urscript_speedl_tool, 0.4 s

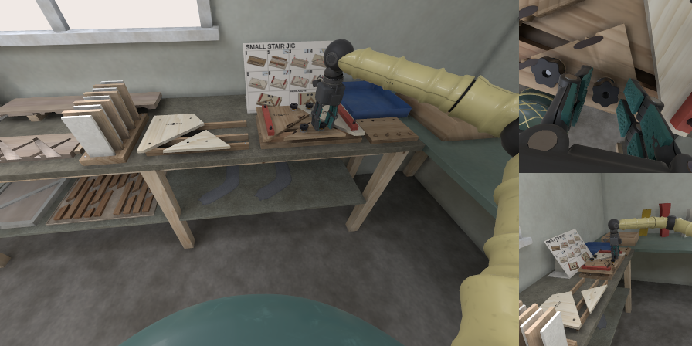R 241 422 696, 1 100 0, 98 -1 19, 44. Base. Head -2 45. Camera 495, 0 71 71, 100 0 0

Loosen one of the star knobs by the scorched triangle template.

speedl(in_tool([0.002, -0.001, 0.001, 0.00, 0.00, 1.96]), a=5)
rq_move(155)
set_base([0.000, 0.000, 0.000])
set_head([0.00, 0.00])
